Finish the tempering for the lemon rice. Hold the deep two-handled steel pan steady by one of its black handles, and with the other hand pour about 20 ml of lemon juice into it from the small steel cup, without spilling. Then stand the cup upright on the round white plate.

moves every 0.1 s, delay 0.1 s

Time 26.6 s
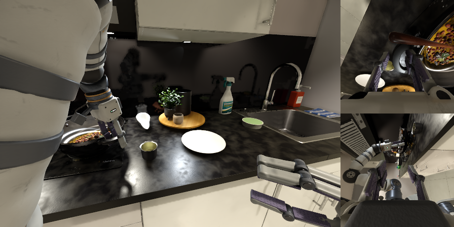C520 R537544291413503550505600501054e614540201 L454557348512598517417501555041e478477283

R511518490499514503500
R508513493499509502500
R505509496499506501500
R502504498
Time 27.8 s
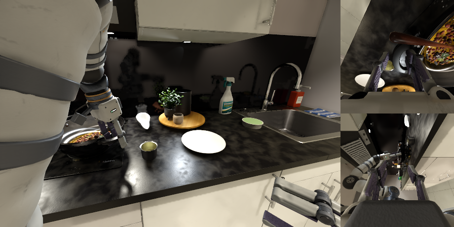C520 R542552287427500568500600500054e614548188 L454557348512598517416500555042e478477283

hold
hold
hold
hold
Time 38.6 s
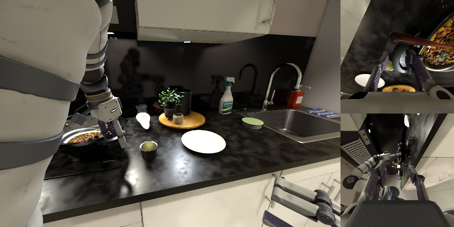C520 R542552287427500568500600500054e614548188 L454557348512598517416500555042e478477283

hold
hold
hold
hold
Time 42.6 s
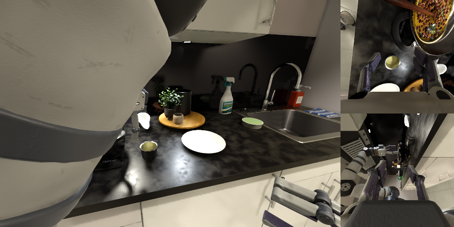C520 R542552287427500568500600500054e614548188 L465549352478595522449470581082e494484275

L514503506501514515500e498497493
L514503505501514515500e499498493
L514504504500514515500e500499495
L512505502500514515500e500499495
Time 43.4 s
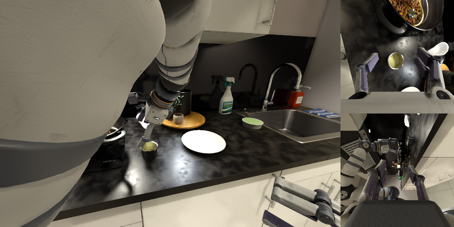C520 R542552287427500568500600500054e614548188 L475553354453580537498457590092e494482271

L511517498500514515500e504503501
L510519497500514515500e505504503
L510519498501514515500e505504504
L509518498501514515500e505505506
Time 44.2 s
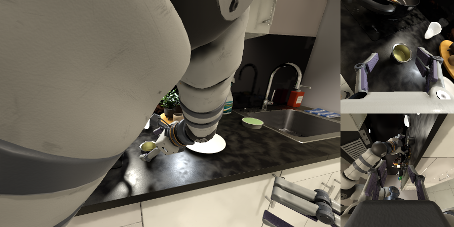C520 R542552287427500568500600500054e614548188 L482566352442557559548465581092e498486273

L503513498500514515500e507509509
L503511499500514515500e506508509
L502511498500514515500e506507508
L502509498501515515500e505508511
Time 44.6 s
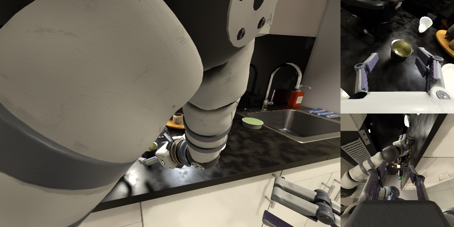C520 R542552287427500568500600500054e614548188 L483571351444545570568476569092e500489275

L502509498501514515500e504508513
L502508499501513514500e504509514
L502508499500512513500e503509514
L501505500500510511500e503508510
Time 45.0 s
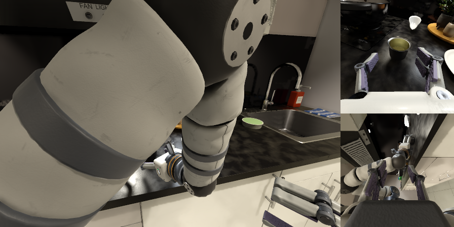C520 R541552287427500568500600500054e614547188 L484574351451533580583491555092e502492280

L500503500500508508500e502506507
L499504499500505506500e502504506
L500502499500503504500e499502507
L500499500
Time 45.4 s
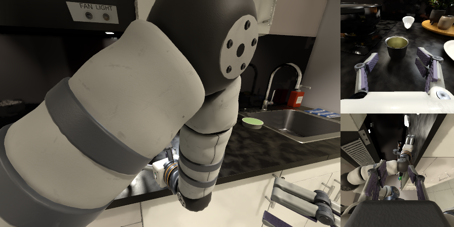C520 R542552287427500568500600500054e614548188 L484576350456528585589500546092e503494283

hold
hold
hold
hold
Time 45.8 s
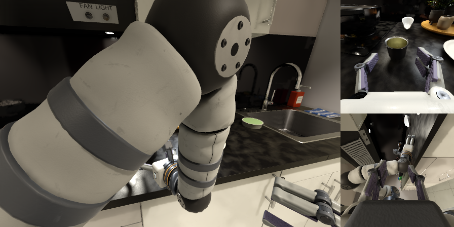C520 R542552287427500568500600500054e614548188 L484576350456528585589500546092e503494285

hold
hold
hold
hold
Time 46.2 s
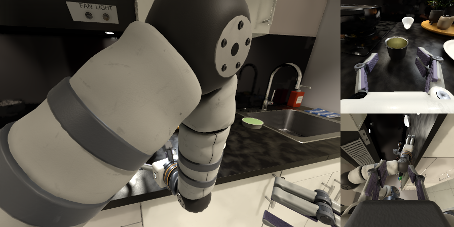C520 R542552287427500568500600500054e614548188 L484576350456528585589500546092e503494284

hold
hold
hold
hold
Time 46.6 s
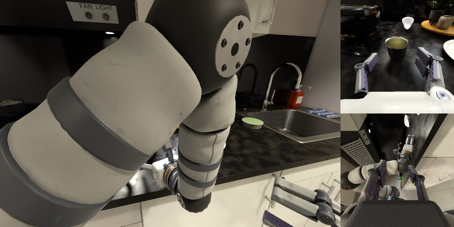C520 R541552287427500568500600500054e614548188 L484576350456528585589500546092e503494284

hold
hold
hold
hold
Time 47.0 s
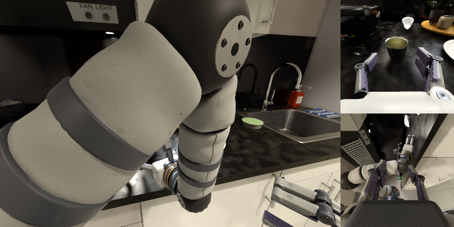C520 R541552287427500568500600500054e614548188 L484576350456528585589500546092e503494284

hold
hold
hold
hold
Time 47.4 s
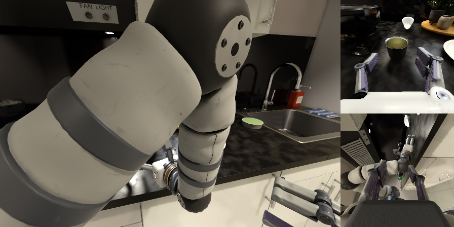C520 R542552287427500568500600500054e614548188 L484576350456528585589500546092e503494284

hold
hold
hold
hold
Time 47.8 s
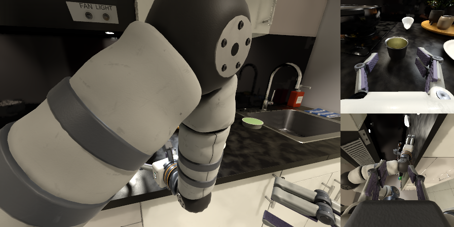C520 R542552287427500568500600500054e614548188 L484576350456528585589500546092e503494284

hold
hold
hold
hold
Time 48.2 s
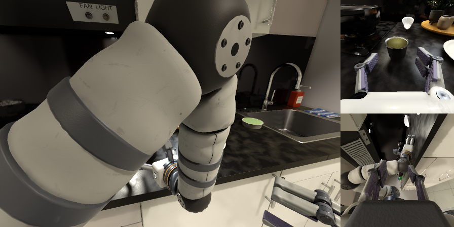C520 R542552287427500568500600500054e614548188 L484576350456528585589500546092e503494284

hold
hold
hold
hold
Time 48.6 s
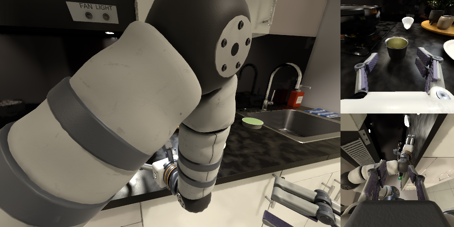C520 R542552287427500568500600500054e614548188 L484576350456528585589500546092e503494284

hold
hold
hold
hold
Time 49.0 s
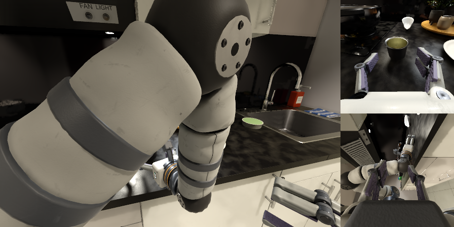C520 R542552287427500568500600500054e614548188 L484576350456528585589500546092e503494284

hold
hold
hold
hold
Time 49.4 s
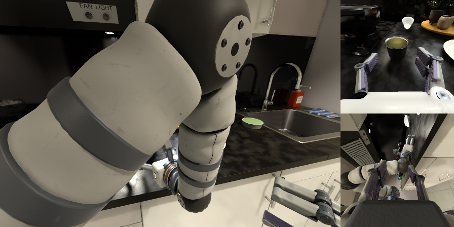C520 R542552287427500568500600500054e614548188 L484576350456528585589500546092e503494284

hold
hold
hold
hold
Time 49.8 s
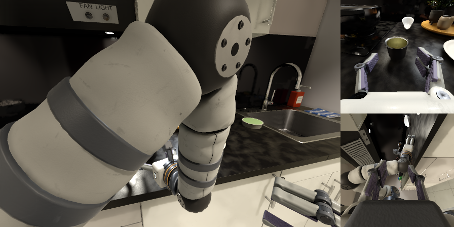C520 R542552287427500568500600500054e614548188 L484576350456528585589500546092e503494284

hold
hold
hold
hold
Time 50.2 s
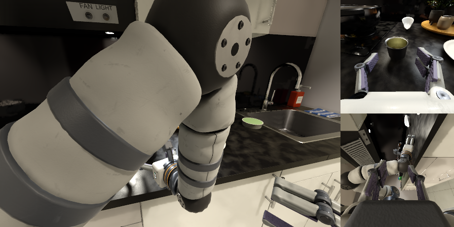C520 R542552287427500568500600500054e614548188 L484576350456528585589500546092e503494284

L499501502500501500492e497499505
L497502505e494501512
L494503509e490501519
L492505513e487504526
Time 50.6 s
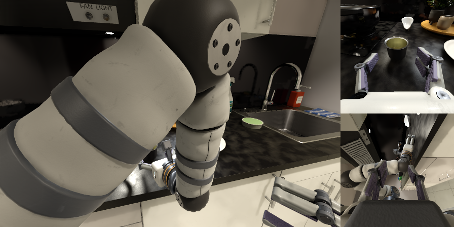C520 R542552287427500568500600500054e614548188 L483576352456528586589500545091e502495287

L490507518e485507530
L489507521501500500500e488508526
L489507520
L491507516
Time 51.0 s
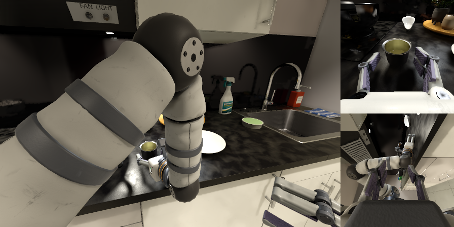C520 R542552287427500568500600500054e614548188 L480578359456527586589500546084e497496297

L494505511
L497502507
L498501504
hold
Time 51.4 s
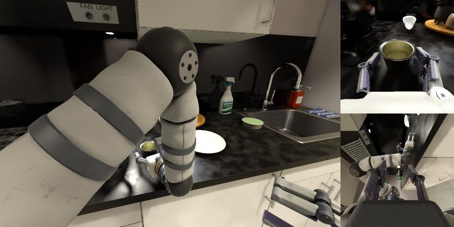C520 R542552287427500568500600500054e614548188 L477580363456527586589500546084e496499300

hold
L500500500500500500460
L500500500500500500460
L500500500500500500460
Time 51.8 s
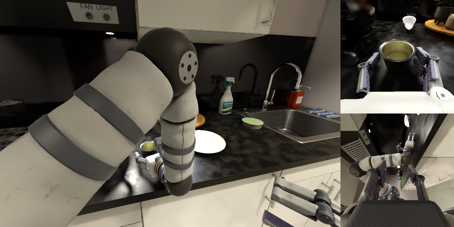C520 R542552288427500568500600500054e614548188 L477580363456527586589500545084e496499301

hold
hold
L500501500499499500460
L499501500499499500490
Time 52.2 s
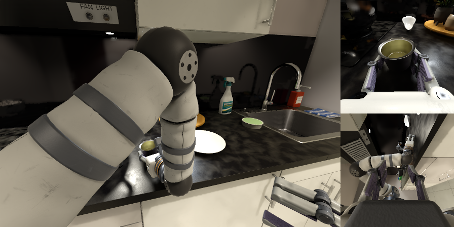C520 R542552287427500568500600500054e614548188 L478580363457527586589499545058e496499301

L499501500499500500490
L499501500500500500490
L500499500500500501500
L500496501499500501500
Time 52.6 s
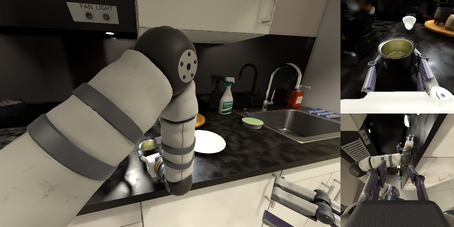C520 R542552287427500568500600500054e614548188 L477580363456527586589499546057e496498301

L500490502
L500485502499500501500
L500480502499500502500
L501477503500501503500
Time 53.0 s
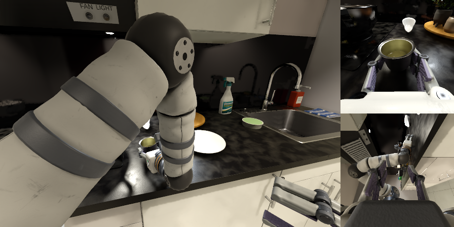C520 R542552287427500568500600500054e614548188 L478576364456528585589501545057e494496299

L501477504500501503500e488483491
L500480503e490487492
L500486502500500501500e492491495
L500491501500500501500
